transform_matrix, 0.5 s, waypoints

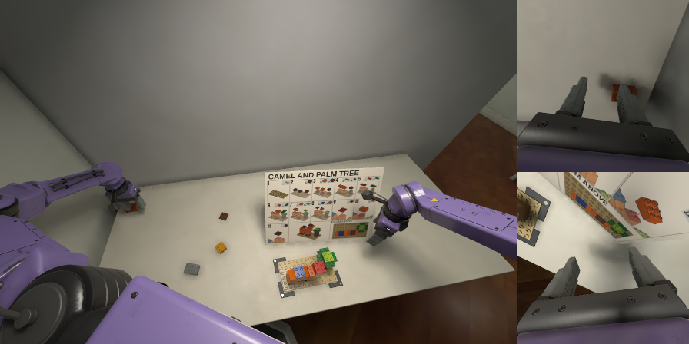R 540 -250 881, 0 0 -100, 97 -25 0, 80. L 341 657 820, 0 -1 -100, -44 90 -1, 49. Base. Camera 122 28 1537, 61 23 -76, 35 -93 0
right matrix: 0.249 0.968 -0.003 0.540 0.968 -0.250 -0.003 -0.250 -0.004 -0.002 -1.000 0.881; gripper: 0.080
left matrix: -0.898 -0.439 -0.003 0.341 -0.439 0.898 -0.014 0.657 0.009 -0.011 -1.000 0.820; gripper: 0.049
base: 0.000 0.000 0.000

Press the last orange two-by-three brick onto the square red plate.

right matrix: 0.250 0.968 -0.004 0.540 0.968 -0.250 -0.003 -0.250 -0.004 -0.003 -1.000 0.881
left matrix: -0.849 -0.528 0.002 0.341 -0.528 0.849 -0.001 0.710 -0.001 -0.002 -1.000 0.800
